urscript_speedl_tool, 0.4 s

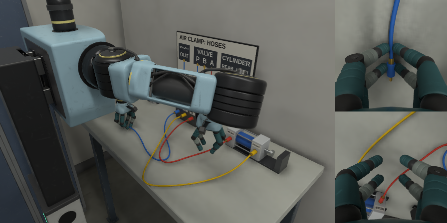R 126 514 670, 0 100 0, -90 0 43, 25, tips 18 -20 131, 19 21 131, -19 21 131, -19 -21 131. L -227 629 1009, 0 100 0, -66 0 -75, 2, tips 19 9 132, 19 -10 132, -19 -13 130, -19 12 130. Base. Camera 645, -1 48 87, 100 3 0

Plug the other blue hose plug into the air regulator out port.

speedl(in_tool([0.000, 0.000, 0.000, 0.00, 0.00, 0.00]), a=5) # right
rq_move(197) # right
set_thumb([0.000, 0.000, 0.000]) # right
set_index([0.000, 0.000, 0.000]) # right
set_middle([0.000, 0.000, 0.000]) # right
set_ring([0.000, 0.000, 0.000]) # right
speedl(in_tool([-0.008, -0.009, -0.061, -0.01, 0.01, 0.18]), a=5) # left
rq_move(255) # left
set_thumb([0.000, 0.000, 0.000]) # left
set_index([0.000, 0.000, 0.000]) # left
set_middle([0.000, 0.000, 0.000]) # left
set_ring([0.000, 0.000, 0.000]) # left
set_base([0.000, 0.000, 0.000])
